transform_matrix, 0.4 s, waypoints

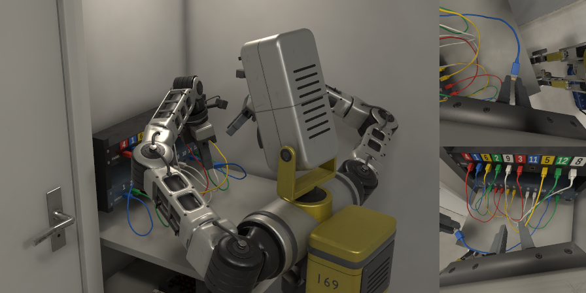R 470 -315 241, 55 34 -77, 53 -85 0, 25. L 419 -147 206, -11 -21 -97, -88 47 0, 10. Base. Camera -525 983 832, 58 -73 -37, -78 -63 0
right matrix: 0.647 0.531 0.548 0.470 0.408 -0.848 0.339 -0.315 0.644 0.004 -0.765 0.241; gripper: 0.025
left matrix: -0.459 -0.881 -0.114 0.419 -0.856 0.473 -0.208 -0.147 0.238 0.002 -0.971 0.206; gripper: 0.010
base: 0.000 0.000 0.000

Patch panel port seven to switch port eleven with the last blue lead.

right matrix: 0.383 0.868 0.316 0.397 0.666 -0.497 0.557 -0.211 0.640 -0.002 -0.768 0.236
left gripper: 0.000
base: 0.000 0.000 0.001
